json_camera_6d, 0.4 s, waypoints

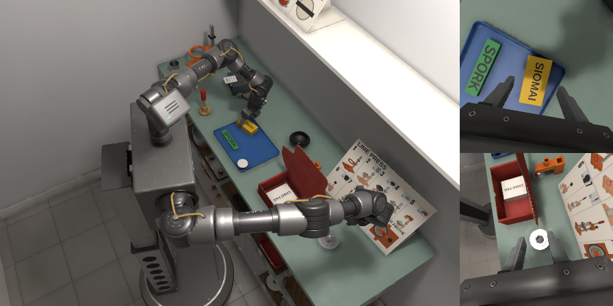R 444 231 1396, -23 16 96, 88 -39 28, 39. L 95 -182 1908, -18 40 90, 72 -57 40, 79. Base. Camera 1531, 0 -58 -81
{"right": {"position": [0.444, 0.231, 1.396], "rotation": [-0.420, -0.906, 0.046, 0.877, -0.392, 0.279], "gripper": 0.039}, "left": {"position": [0.095, -0.182, 1.908], "rotation": [-0.674, -0.715, 0.187, 0.717, -0.571, 0.401], "gripper": 0.079}, "base": [0.000, 0.000, 0.000]}

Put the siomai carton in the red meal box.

{"right": {"position": [0.444, 0.231, 1.396], "rotation": [-0.420, -0.907, 0.046, 0.877, -0.392, 0.279], "gripper": 0.039}, "left": {"position": [0.096, -0.148, 1.953], "rotation": [-0.674, -0.715, 0.189, 0.717, -0.571, 0.399], "gripper": 0.079}, "base": [0.000, 0.000, 0.000]}
